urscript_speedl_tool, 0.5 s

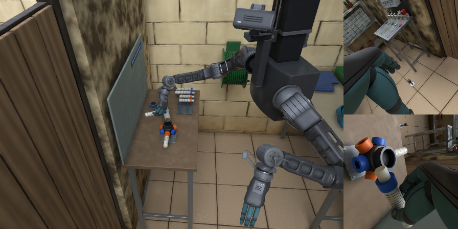R -145 1075 1372, -62 78 4, 22 23 -95, 21, tips 15 29 124, 21 65 125, 4 64 126, -12 59 122. L 243 891 542, -5 100 -2, 45 4 89, 96, tips 15 12 123, 21 -106 124, 4 -106 125, -13 -107 122. Base. Camera 2054, -3 62 78, 100 4 0

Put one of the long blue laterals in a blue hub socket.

speedl(in_tool([-0.091, 0.191, 0.161, -0.02, -0.09, -0.33]), a=5) # right
rq_move(239) # right
set_thumb([0.000, 0.000, 0.000]) # right
set_index([0.000, 0.000, 0.000]) # right
set_middle([0.000, 0.000, 0.000]) # right
set_ring([0.000, 0.000, 0.000]) # right
speedl(in_tool([0.000, 0.000, 0.000, 0.00, 0.00, 0.00]), a=5) # left
rq_move(0) # left
set_thumb([0.000, 0.000, 0.000]) # left
set_index([0.000, 0.000, 0.000]) # left
set_middle([0.000, 0.000, 0.000]) # left
set_ring([0.000, 0.000, 0.000]) # left
set_base([0.000, 0.000, 0.000])
